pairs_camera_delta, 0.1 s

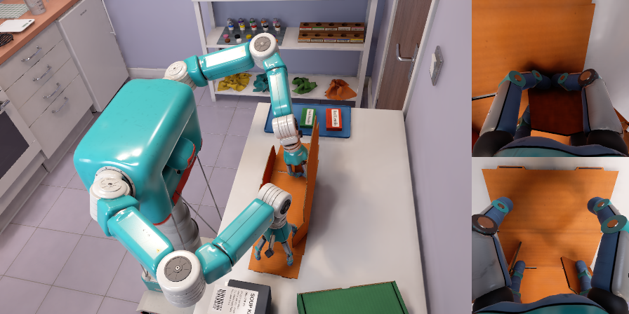R 118 257 1060, 11 70 70, -50 -57 65, 113, tips 0 -63 123, 63 0 124, 0 63 123, -63 0 123. L 233 56 1272, 37 71 60, 83 -54 13, 6, tips 0 11 119, 8 0 116, 0 -8 116, -10 0 118. Base. Camera 973, -11 -70 -71

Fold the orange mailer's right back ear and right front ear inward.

R: position x=+12 y=-26 z=+26 rotation rx=-0.1 ry=+0.1 rz=+0.1 grip=-1 thumb thumb_x=+0 thumb_y=+0 thumb_z=+0 index index_x=+0 index_y=+0 index_z=+0 middle middle_x=+0 middle_y=+0 middle_z=+0 ring ring_x=+0 ring_y=+0 ring_z=+1 | L: position x=+0 y=+10 z=+13 rotation rx=+0.3 ry=-0.4 rz=+0.5 grip=+2 thumb thumb_x=+0 thumb_y=+1 thumb_z=+1 index index_x=+0 index_y=+0 index_z=+2 middle middle_x=+0 middle_y=-1 middle_z=+2 ring ring_x=+0 ring_y=+0 ring_z=+0 | base forward=+0 left=+0 turn_left=+0.0
